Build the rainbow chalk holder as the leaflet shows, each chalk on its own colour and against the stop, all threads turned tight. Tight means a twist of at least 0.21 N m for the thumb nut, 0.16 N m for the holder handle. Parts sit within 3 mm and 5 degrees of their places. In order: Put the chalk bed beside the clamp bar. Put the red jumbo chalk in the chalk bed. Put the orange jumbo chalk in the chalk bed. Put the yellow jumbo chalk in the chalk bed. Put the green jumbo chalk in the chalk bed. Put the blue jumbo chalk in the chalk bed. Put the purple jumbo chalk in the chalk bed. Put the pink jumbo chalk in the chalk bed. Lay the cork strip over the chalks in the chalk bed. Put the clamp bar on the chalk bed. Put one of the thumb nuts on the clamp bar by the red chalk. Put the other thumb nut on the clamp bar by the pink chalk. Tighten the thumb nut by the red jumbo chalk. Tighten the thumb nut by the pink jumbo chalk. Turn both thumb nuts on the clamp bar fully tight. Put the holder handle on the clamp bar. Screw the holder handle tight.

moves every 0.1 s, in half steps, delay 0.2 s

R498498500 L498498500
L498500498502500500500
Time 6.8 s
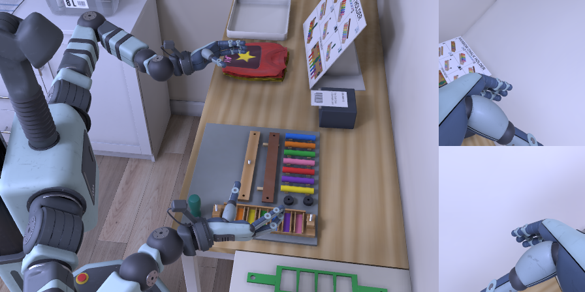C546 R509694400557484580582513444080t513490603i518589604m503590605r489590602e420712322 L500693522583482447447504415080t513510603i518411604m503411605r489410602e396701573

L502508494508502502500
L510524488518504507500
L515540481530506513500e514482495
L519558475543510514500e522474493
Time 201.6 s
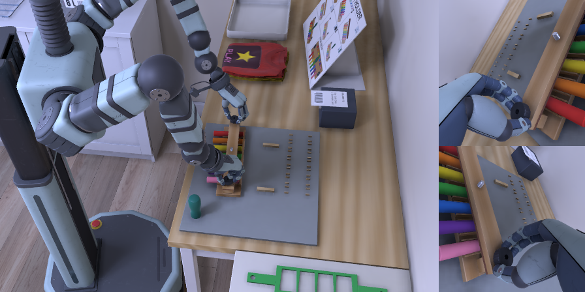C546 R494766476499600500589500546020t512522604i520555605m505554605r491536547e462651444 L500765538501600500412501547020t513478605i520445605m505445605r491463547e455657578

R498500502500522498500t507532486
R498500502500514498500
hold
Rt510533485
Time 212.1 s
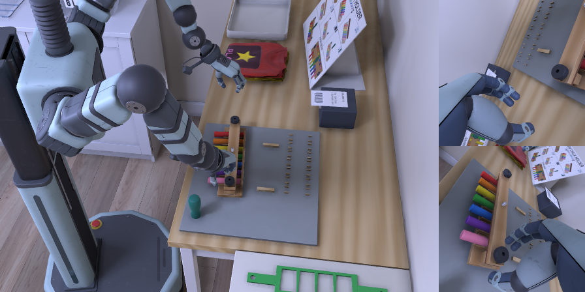C546 R488758471499600500547500589043t512511604i520567605m505567605r491534555e455647429 L498748562516597519412506547036t513485604i520436605m505436605r492466556e437644592

R477498483500442500500 L479492595527546485500
R477496483500442500500 L481490593525544485500
R477496483500442500500 L485492577522536487500
R477496483500442502500 L490494556518526491500
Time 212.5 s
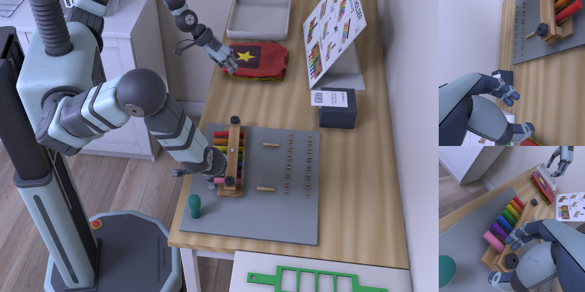C546 R483757468500600500504500600043t512511604i520567605m505567605r491534555e456648428 L494746584536589528433504574036t513485604i520436605m505436605r492466556e422648610

R477496483500442502500 L493498528510514496500
R479496483500442500500 L496498508504504498500
R477494483500444500500
R477492483500444500500
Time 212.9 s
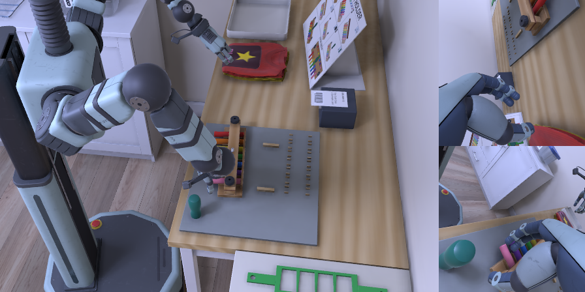C546 R479756464500600500461500592043t512511604i520567605m505567605r491534555e458648434 L493745592544585530443500582036t513485604i520436605m505436605r492466556e417649613

R475492483500442500500
R477492483498442500500
R477492483498444502500
R479496485500446502500
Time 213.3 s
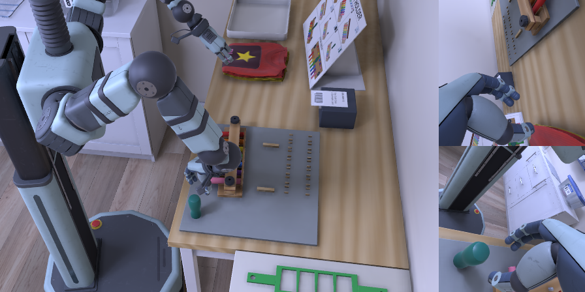C546 R474755460500600500425500567043t512511604i520567605m505567605r491534555e459647444 L493745592544585530443500582036t513485604i520436605m505436605r492466556e417649613

R484508489500460500500
R490520492500474500500
R494516494500488500500
R498506496
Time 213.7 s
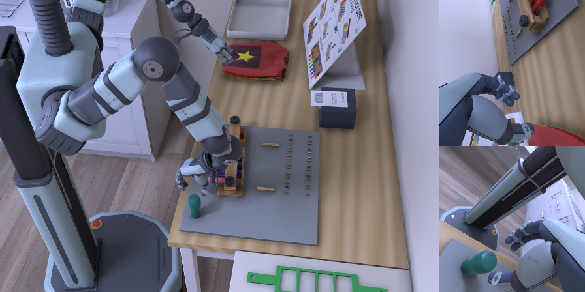C546 R471756458499600500409499540043t512511604i520567605m505567605r491534555e461648454 L493745592543585530443500582036t513485604i520436605m505436605r492466556e417649613

hold
L498498498
hold
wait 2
L500498498
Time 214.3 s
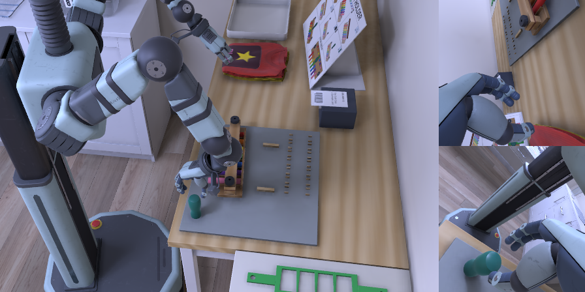C546 R471757458499600499408499539043t512511604i520567605m505567605r491534555e461649455 L493745592543585530443500582036t513485604i520436605m505436605r492466556e418649613

hold
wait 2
R498518496
R500538496
R500540496
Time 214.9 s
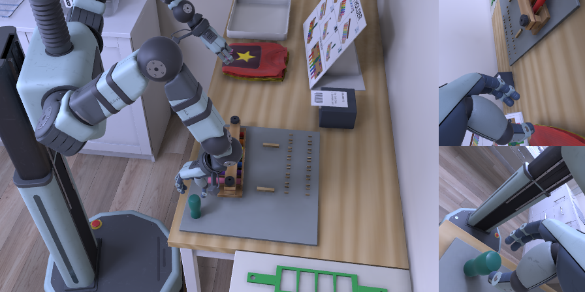C546 R471758458499600500408500539043t512511604i520567605m505567605r491534555e462650455 L494745592543585530443500582036t513485604i520436605m505436605r492466556e418649613

R498532498
R498518498
hold
hold
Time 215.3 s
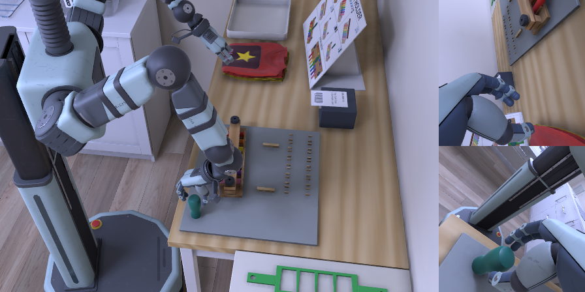C546 R471766458499600499408499539043t512511604i520567605m505567605r491534555e466655455 L494745592543585530443500582036t513485604i520436605m505436605r492466556e418649613

Rt500502500i500499500m500498500
Rt500506500i500495500m500495500
Rm500495500
Rt500505500i500495500m500495500
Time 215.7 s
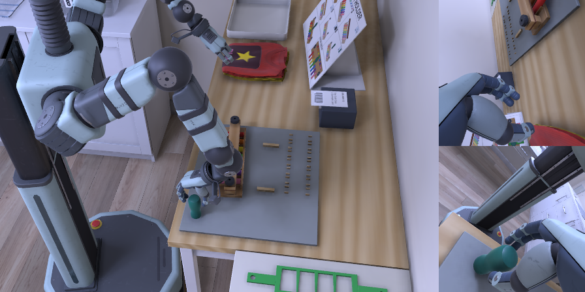C546 R471766458499600499408499539042t512512604i520567605m505566605r491534555e466655455 L494745592543585530443500582036t513485604i520436605m505436605r492466556e418649613

Rt500503500i500495500m500495500
Rt500503500i500496500m500495500
Rt500498500i500496500m500495500
Rt500503500i500499500m500499500
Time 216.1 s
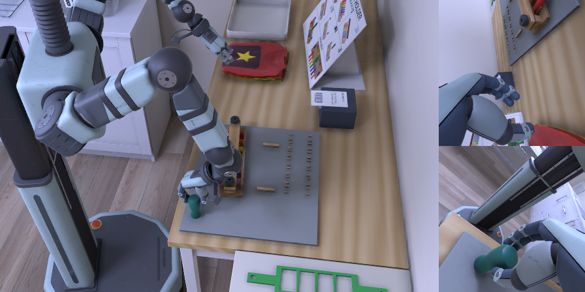C546 R471766458499600499408499539030t513517604i520560605m505560605r491534555e466655455 L494745592543585530443500582036t513485604i520436605m505436605r492466556e418649613

Rt501511498i499497499m500497498r500500498
Rt502518496i499495498m500495497
Rt501517496i499493498m500493497r500500497
Rt501516496i499491498m500491497
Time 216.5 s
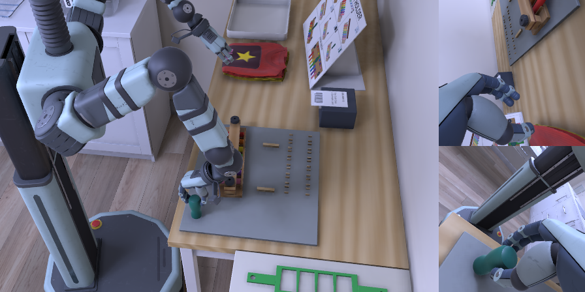C546 R471766458499600499408499539028t513518604i520559605m505559605r491534554e466655455 L494745592543585530443500582036t513485604i520436605m505436605r492466556e418649613

Rr500500498
Rm500492498r500500498
Rr500500498
R498494498
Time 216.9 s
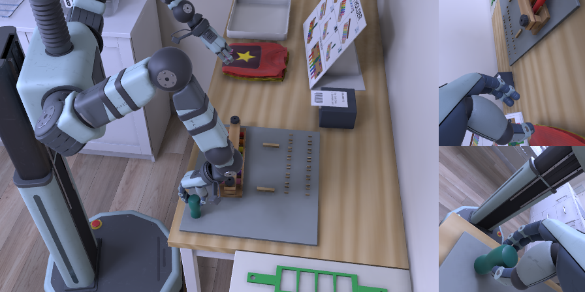C546 R471766458499600499408499539027t513519604i520559605m505558605r491534551e466655455 L494745592543585530443500582036t513485604i520436605m505436605r492466556e418649613

R498470498r500501498
R500444502500498500500
R507430520500490500500
R518432541500480500500r500501498
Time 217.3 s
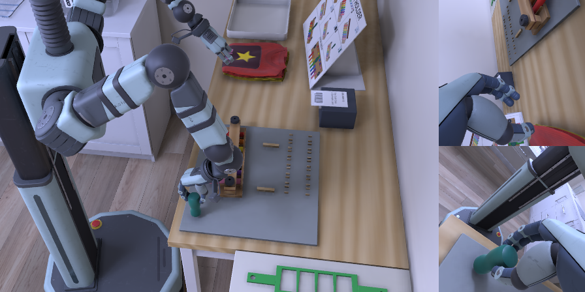C546 R471760458499600499408500539027t513519604i520559605m505558605r491534549e463650455 L494745592543585530443500582036t513485604i520436605m505436605r492466556e418649613

R534454565500470500500
R545478584500462500500
R549490592500458500500
R547492592500458500500
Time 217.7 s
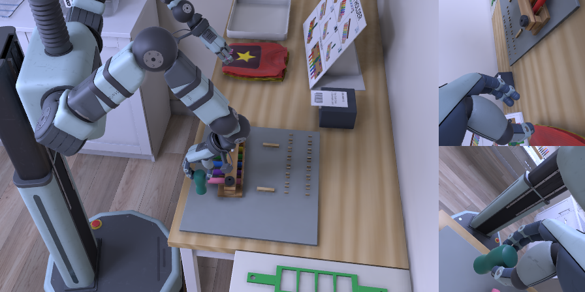C546 R478749471500600499402500518027t513519604i520559605m505558605r491535547e460648463 L493745592544585530443500582036t513485604i520436605m505436605r492466556e418649613

R547490592502458500500
R545488592502458500500
R545488590502458500500
R545492586500460500500
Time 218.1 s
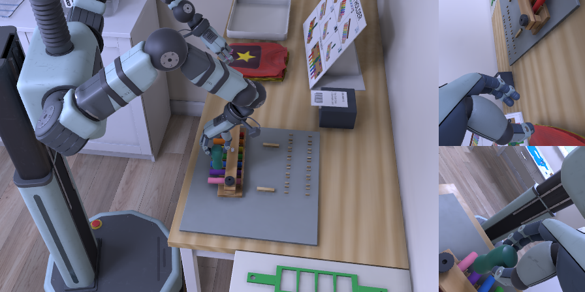C546 R489747492499600499401499486027t513519604i520559605m505558605r491535547e464657473 L494745592543585530443500582036t513485604i520436605m505436605r492466556e418649613

R534506565500470500500
R519518539502482498500
R507514516502490498500
hold
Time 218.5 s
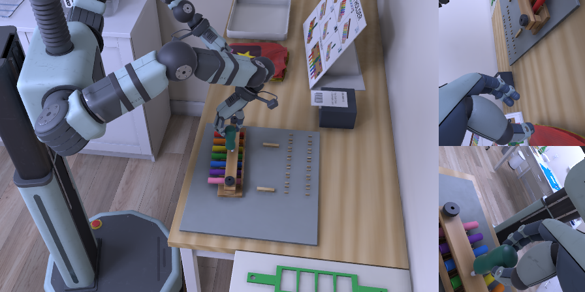C546 R497749507499600500407499464027t513519604i520559605m505558605r491535547e467670481 L494745592543585530443500582036t513485604i520436605m505436605r492466556e418649613

R498498496
hold
R500500498
R500506498500502500500
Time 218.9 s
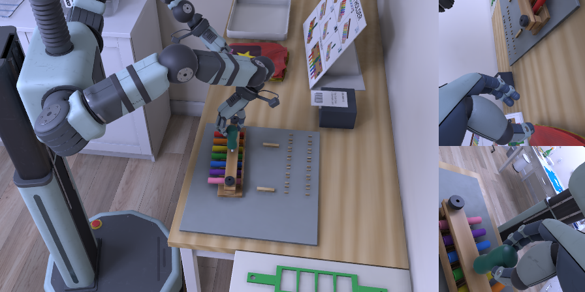C546 R497749507499600500407499462027t513519604i520559605m505558605r491535547e467671482 L494745592544585530443500582036t513485604i520436605m505436605r492466556e418649613

R500512496
R498512494
R498510496
R498508498
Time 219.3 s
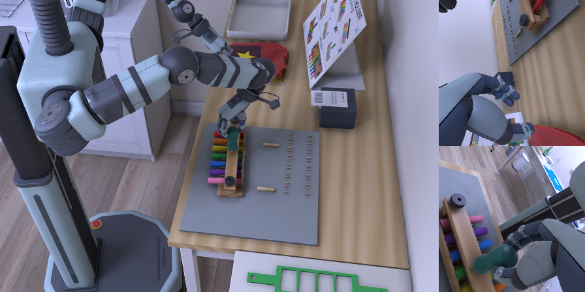C546 R498751507499600500407499463027t513519604i520559605m505558605r491535547e467673482 L494745592543585530443500582036t513485604i520436605m505436605r492466556e418649613

R498508498
R498504498500500500500
hold
hold
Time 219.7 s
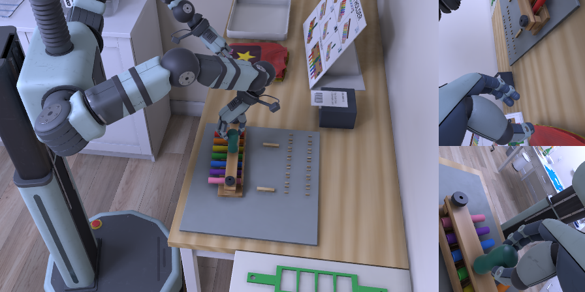C546 R498753507499600499407499463027t513519604i520559605m505559605r491535547e468674482 L493745592544585530443500582036t513485604i520436605m505436605r492466556e418649613

R498500498500514500500t501517495m499491497r500501500
R500498498502532500500
R498500498502562498500
R498500498500590498500
R498500498500602500500
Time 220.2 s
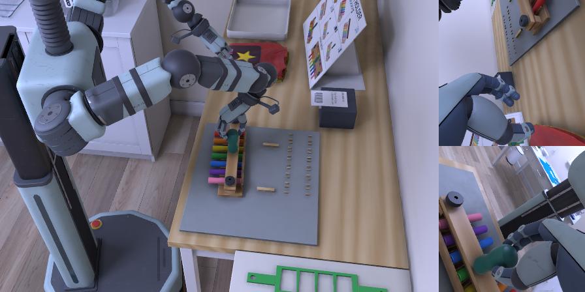C546 R498753507499600500402499480027t513520604i520559605m505559605r491536547e469673476 L494745592543585530443500582036t513485604i520436605m505436605r492466556e418649613

R498500498502604500500
R498500500500604500500e499468410
R498500500500604500500
R498500500500602498500
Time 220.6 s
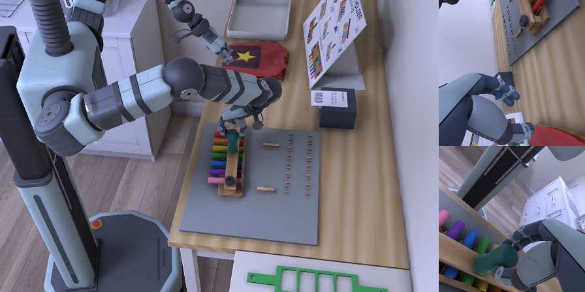C546 R498753507499600500415499553027t512519604i520559605m504558605r491536547e471666458 L494745592543585530443500582036t513485604i520436605m505436605r492466556e418649613

R498500500500602498500
R500500500500604498500
R500500500500604500500e484484447
R500500500502604500500
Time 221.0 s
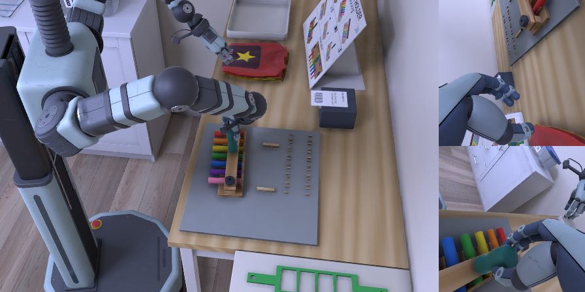C546 R498753507499600499477500597027t512519604i520558605m504558605r491536547e467659442 L494745592543585530443500582036t513485604i520436605m505436605r492466556e418649613

R500500500500604498500
R500500500498604498500
R500500498500604498500
R500500498500600498500e499484576
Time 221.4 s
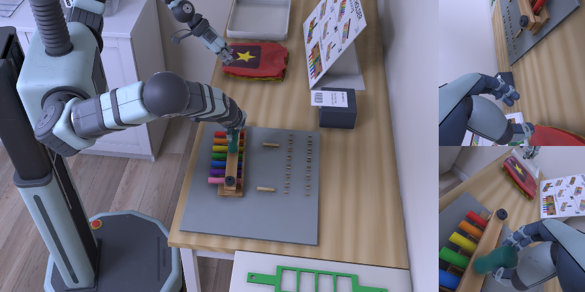C546 R498753507499600500552501585027t512519604i520558605m504558605r491536547e464655440 L494745592543585530443500582036t513485604i520436605m505436605r492466556e418649613

R500500498500598498500
R500500498500598500500
R502498498500598500500t502516497i499493499m501493498
R500498498500574498500t501507499i499497500m500497499
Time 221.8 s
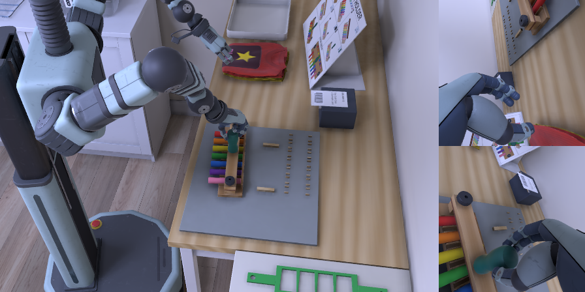C546 R498753507500600500596500527027t512519604i520558605m504558605r491536547e463651460 L494745592543585530443500582036t513485604i520436605m505436605r492466556e418649613

R500498498500536498500t500501500i500501500m499500500
R500498498500506500500t501500500m499500500
R500498496500488500500t501500500i500501500m500501500
R500498496500460500500t501500500i500501500e510498452
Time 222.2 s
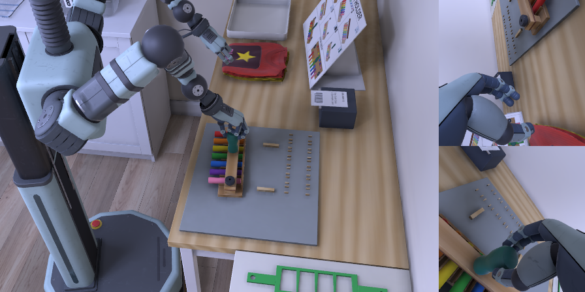C546 R498753507500600500599500486029t510517604i520559605m504559605r491536547e461652471 L494745592543585530443500582036t513485604i520436605m505436605r492466556e418649613

R498500498500426502500t500499500i500502500m500502500
R498502498500406502500t500497499i500504500m500503500e508492400
R498500496502400500500i500503500e491480426
R498498498502398500500t500499500m500503500r500499502e490486446
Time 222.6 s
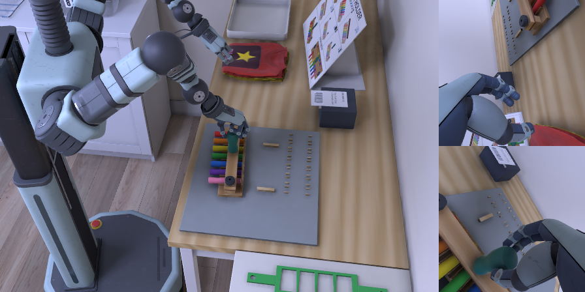C546 R498753507499600500597501524032t511515604i520561605m504561605r491536547e463651456 L493745592543585530443500582036t513485604i520436605m505436605r492466556e418649613

R496496502502394500500t501500501i500501500m501502500r500499504
R498496502502392500500i500501500m501502500r500499504
R500498498502392502500i500501500r500499505
R500500496502392502500r500499504
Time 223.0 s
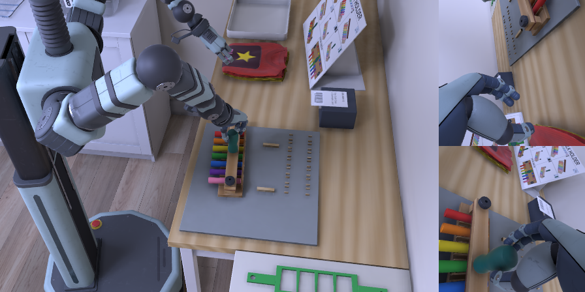C546 R498753507499600500553501585037t512514604i520563605m505564605r491535550e463651445 L493745592544585530443500582036t513485604i520436605m505436605r492466556e418649613

R498500498502392500500r500499503
R496498498500394500500
R496498498500394500500r500500501
R496498498500394500500
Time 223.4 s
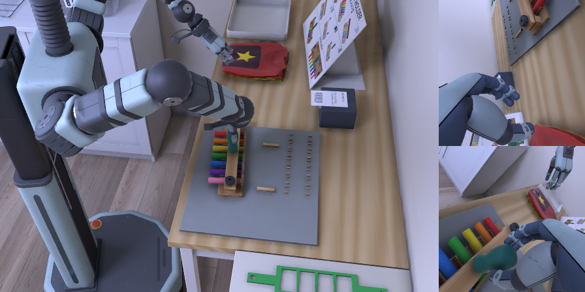C546 R498753507499600500475500597038t512514605i520564605m505565605r492534555e468659450 L494745592543585530443500582036t513485604i520436605m505436605r492466556e418649613

R496498498500394500500
R496498496500394502500
R496500496500394502500
R496500496500394500500
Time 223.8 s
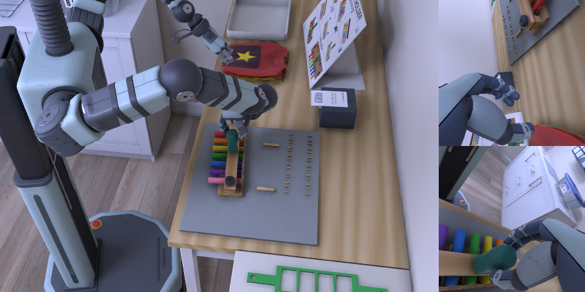C546 R498753507500600500413500549038t512514605i520564605m505565605r492534555e471669465 L494745592543585530443500582036t513485604i520436605m505436605r492466556e418649613

R498498498500396498500
R498496498498416500500
R496498498498456500500
hold
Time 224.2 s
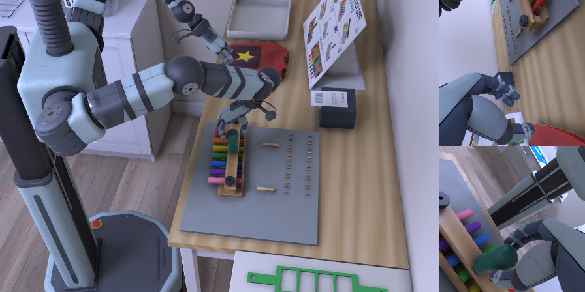C546 R498753507500600501403500474038t512514605i520564605m505565605r492534555e469676480 L494745592543585530443500582036t513485604i520436605m505436605r492466556e418649613

hold
hold
hold
R498498496500506500500t500502500i500499500m500498500
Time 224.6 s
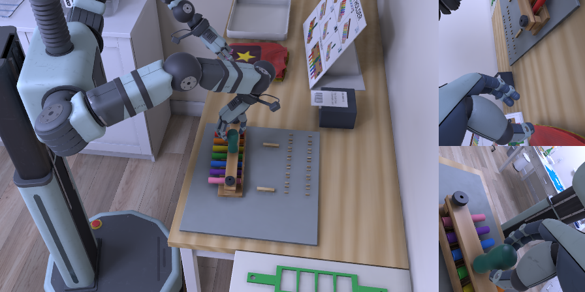C546 R498753507499600500407499463038t512514605i520564605m505565605r492534555e469677481 L494745592543585530443500582036t513485604i520436605m505436605r492466556e418649613

R498498494500510500500t500505500i500495500m500495500
R498500494502512500500t500508500i500492500m500492500
R496500496502520500500t500505500i500495500m500495500
R496500498500550500500t500501500i499500500m500499500
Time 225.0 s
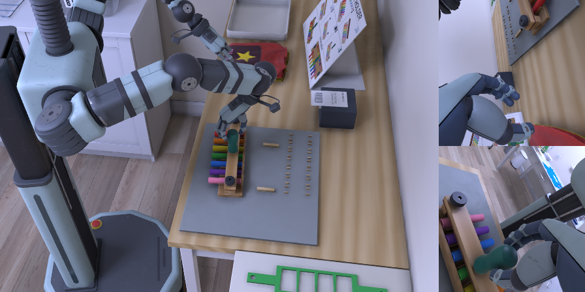C546 R498753507499600500405499468032t512517605i520561605m505561605r492534555e469676479 L494745592543585530443500582036t513485604i520436605m505436605r492466556e418649613

R498500500500582500500t502508498i499498499m500497498r500500499
R498500498500598500500t503516496i499494498m500494497r500500497
R496500498500600500500t503519495i499491498m500492497
R496498498500600500500r500500498
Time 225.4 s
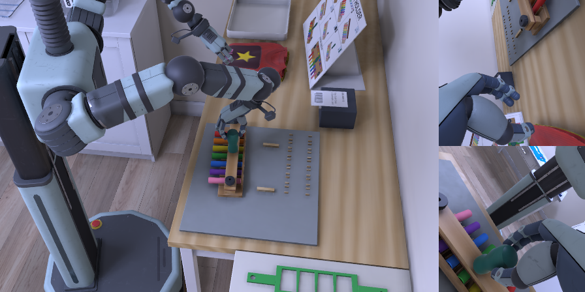C546 R498753507499600500401499512028t512519604i520560605m505560605r492534555e471672469 L494745592543585530443500582036t513485604i520436605m505436605r492466556e418649613

R496498498500600500500t503518495i499490498m500491497r500500498e491456426
R496498500500600498500r500500498
R496498500500600498500r500500498
R498498500502600500500
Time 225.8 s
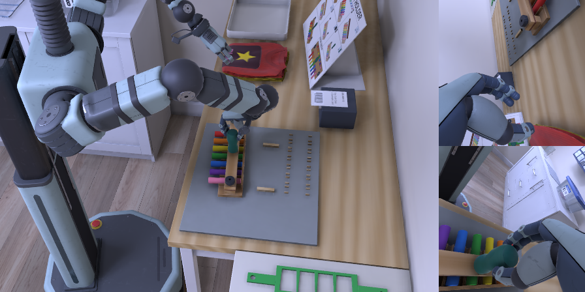C546 R498753507499600500436499577027t511519604i520559605m505559605r492534551e469662454 L494745592543585530443500582036t513485604i520436605m505436605r492466556e417649613

R498500498502600500500t504519495i498492498m499492498r500501498
R498500498500600500500
R498498500500600498500
R498498500500602498500r500501498
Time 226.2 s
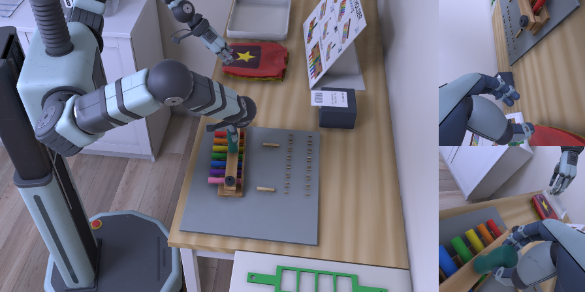C546 R498753507499600500507500600027t511519604i520559605m505559605r492535549e464654444 L494745592543585530443500582036t513485604i520436605m505436605r492466556e418649613

R498500500500600500500e487476538
R500500500500598500500
R500498500498596498500
R500498500498596498500
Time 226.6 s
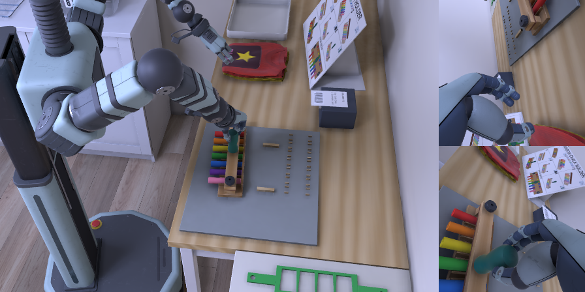C546 R498753507499600501573500568027t512519604i520559605m505558605r491536547e461648452 L494745592543585530443500582036t513485604i520436605m505436605r492466556e418649613

R500498500500598498500
R500498500500600498500
R500498500500598498500t503516496i499492498m500494498e501538576
R500496498500570500500t501507498i500497499m500497499
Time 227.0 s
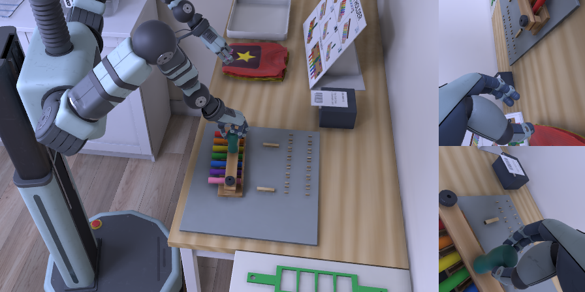C546 R498753507500600501600500503027t512519604i520559605m505558605r491536547e456648475 L494745592543585530443500582036t513485604i520436605m505436605r492466556e418649613

R500496498500532500500t500499500i500501500m500500499
R498496498500504500500m500501500
R496496498500486500500m500501500
R496498498500454500500t500499500i500501500m500501500
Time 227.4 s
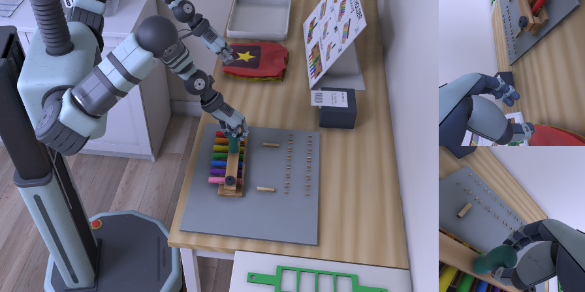C546 R498753507500600500593500463030t512517604i520560605m504559605r491536547e457651480 L494745592543585530443500582036t513485604i520436605m505436605r492466556e418649613

R498500500500420502500t500498500i500502500m500502500
R498502498500404502500t500496500i500504500m500504500
R498502498500404500500m500504500
R498500498500406500500i500501500m500502500e522512387
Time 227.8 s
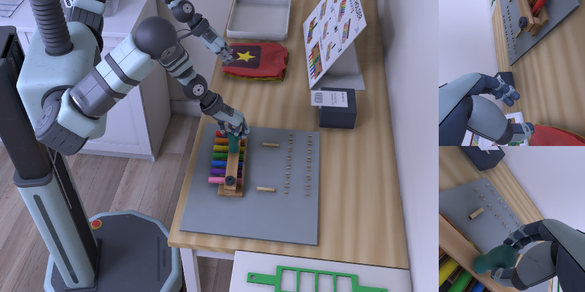C546 R498752507499600500600501505033t512516604i520562605m504562605r491536547e459648466 L494745592544585530443500582036t513485604i520436605m505436605r492466556e418649613

R496498498500408500500r500499504
R496500498500406500500r500498505
R498500500500400500500t501500500m501500500r500498506
R498500500502398500500r500499504
